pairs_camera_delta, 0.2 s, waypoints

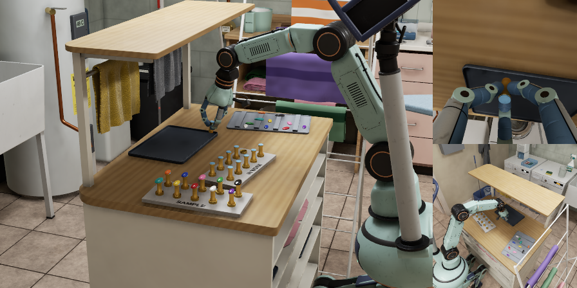R -14 -67 2063, -24 83 50, -71 20 -68, 7, tips 0 -10 146, 10 7 146, -10 6 145. Base. Camera 1600, 0 -93 -36

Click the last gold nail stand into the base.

position x=+34 y=+7 z=-38 rotation rx=-1.9 ry=+0.7 rz=-1.8 grip=-7 thumb thumb_x=+0 thumb_y=+13 thumb_z=-7 index index_x=-15 index_y=-12 index_z=-10 middle middle_x=+13 middle_y=-8 middle_z=-8
